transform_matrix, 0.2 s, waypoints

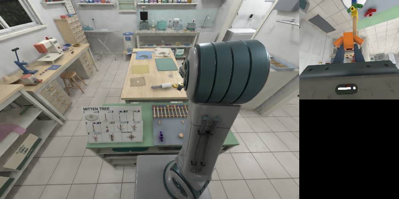R 383 -170 1174, -31 -56 -77, 91 -40 -8, 25. Base. Camera 4 150 1605, 69 -1 -72, -1 -100 0
matrix: 0.267 0.912 -0.312 0.383 0.726 -0.403 -0.558 -0.170 -0.634 -0.077 -0.769 1.174; gripper: 0.025
base: 0.000 0.000 0.000

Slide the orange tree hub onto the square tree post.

matrix: 0.115 0.984 -0.137 0.373 0.718 -0.177 -0.673 -0.216 -0.686 -0.021 -0.727 1.194; gripper: 0.000
